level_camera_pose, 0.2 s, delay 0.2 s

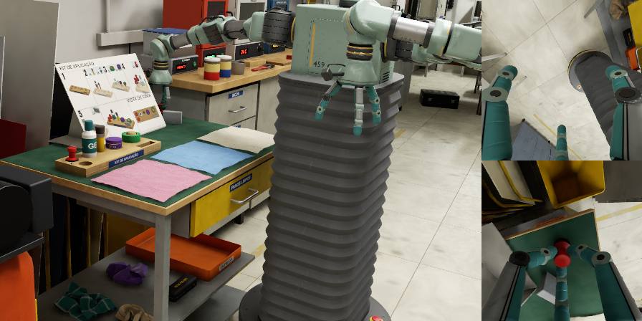R -295 531 2306, 0 100 0, 97 0 23, 20, tips 0 -17 146, 16 9 147, -17 9 147. L 285 317 1341, 0 100 0, -87 0 50, 142, tips 0 82 147, 71 -41 147, -71 -41 147. Base. Camera 1382, 2 31 95, 100 -6 0
R426633826500600500597500523020t500500500i500500500m500500500 L571579585500600500413500550142t500500500i500500500m500500500 B500500500

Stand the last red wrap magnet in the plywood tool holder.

R426631827500600500597500523005t500510495i484492492m516492492
